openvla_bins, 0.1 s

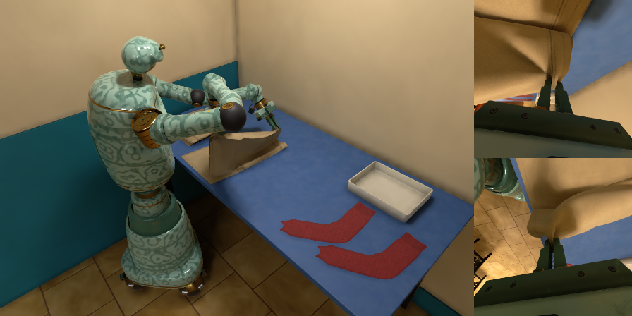R -65 -112 1346, 12 86 50, 77 -40 50, 5. L 198 -160 1605, 56 81 17, 71 -58 41, 10. Base. Camera 1778, -4 -80 -61

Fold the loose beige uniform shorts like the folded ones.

130 133 130 127 128 127 0 129 132 130 126 129 127 13 128 128 128
